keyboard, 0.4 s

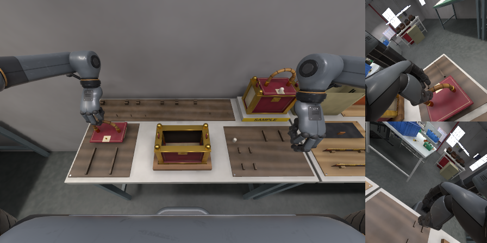R 371 436 234, 0 100 0, 0 0 -100, 32, tips 16 23 124, 26 71 124, 6 71 125, -13 40 66. L -352 505 369, 0 100 0, -1 0 100, 15, tips 17 -31 123, 25 -63 125, 6 -62 125, -13 -40 66. Base. Head 0 55. Camera 1405, 0 82 57, 100 0 0

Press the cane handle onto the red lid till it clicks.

R> x1 L> x13 thumb 0 -4 0 index -2 7 0 middle 0 6 0
